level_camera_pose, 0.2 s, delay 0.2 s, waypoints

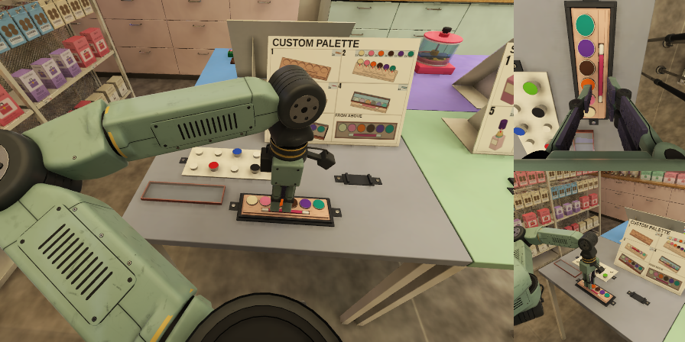R 53 411 302, 0 100 0, -7 0 -100, 24. Camera 473, 0 73 69, 100 0 0
R513603325500600500493500400024

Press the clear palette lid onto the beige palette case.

R492597332500600500494500400076
